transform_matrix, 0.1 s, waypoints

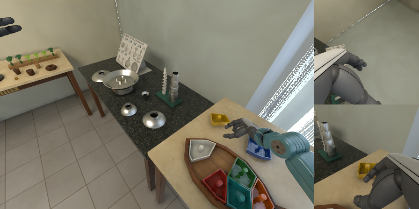R 542 -212 103, 16 59 -79, 97 -26 0, 21, tips 15 22 124, 15 72 126, 6 44 74. L 364 400 529, 54 -83 17, -84 -53 9, 96, tips 15 12 123, 21 -106 124, 4 -106 125. Base. Camera 123 17 609, 71 15 -69, 20 -98 0
right matrix: 0.207 0.966 0.157 0.542 0.764 -0.259 0.590 -0.212 0.611 -0.002 -0.792 0.103; gripper: 0.021; thumb: 0.015 0.022 0.124; index: 0.015 0.072 0.126; middle: 0.006 0.044 0.074
left matrix: -0.016 -0.843 0.537 0.364 0.197 -0.529 -0.825 0.400 0.980 0.092 0.175 0.529; gripper: 0.096; thumb: 0.015 0.012 0.123; index: 0.021 -0.106 0.124; middle: 0.004 -0.106 0.125
base: 0.000 0.000 0.000

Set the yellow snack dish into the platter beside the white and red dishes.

right matrix: 0.286 0.933 0.216 0.573 0.734 -0.359 0.577 -0.220 0.616 -0.007 -0.787 0.104; thumb: 0.016 0.022 0.124; middle: 0.006 0.044 0.075
left matrix: -0.015 -0.843 0.538 0.364 0.196 -0.530 -0.825 0.400 0.980 0.093 0.174 0.529
